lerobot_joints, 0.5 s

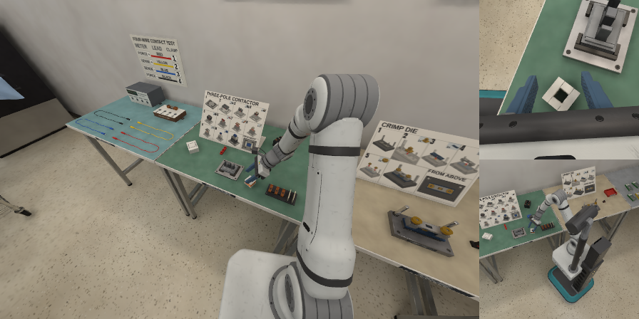R joints -7 31 120 60 45 40, 493 193 63, -5 61 -79, 99 11 2, 59. Torso joints 504. Base. Head 9 46. Camera 4 162 687, 69 10 -72, 15 -99 0
{"j1.pos": -7.2, "j2.pos": 31.2, "j3.pos": 120.5, "j4.pos": 60.2, "j5.pos": 45.2, "j6.pos": 40.2, "grip.pos": 53, "t1.pos": 504.2, "forward.pos": 0.0, "left.pos": 0.0, "turn_left.pos": 0.0, "pan.pos": 8.6, "tilt.pos": 46.1}

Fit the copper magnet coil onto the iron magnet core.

{"j1.pos": -7.0, "j2.pos": 32.5, "j3.pos": 120.2, "j4.pos": 59.4, "j5.pos": 45.4, "j6.pos": 40.1, "grip.pos": 53, "t1.pos": 504.3, "forward.pos": 0.0, "left.pos": 0.0, "turn_left.pos": 0.0, "pan.pos": 8.6, "tilt.pos": 46.1}
